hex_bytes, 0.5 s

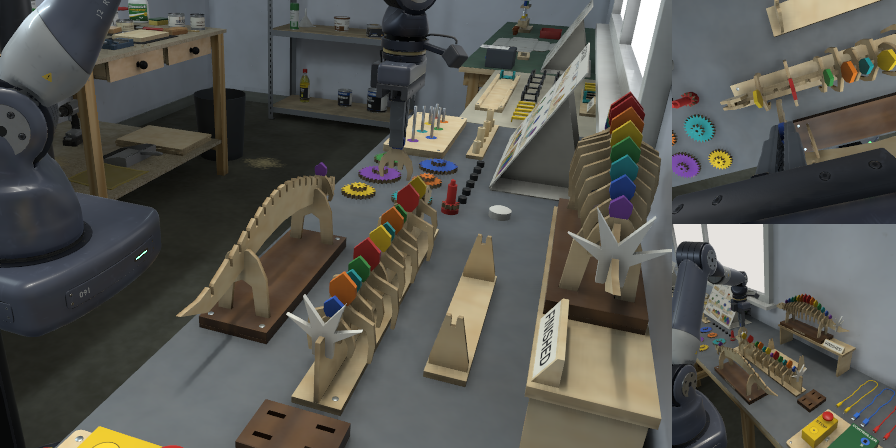R 106 289 957, 0 100 0, -35 0 -94, 5. Base. Camera 491, 2 42 91, 100 -4 0

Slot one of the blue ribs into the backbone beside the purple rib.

2E690C75B800800800FFF800800800
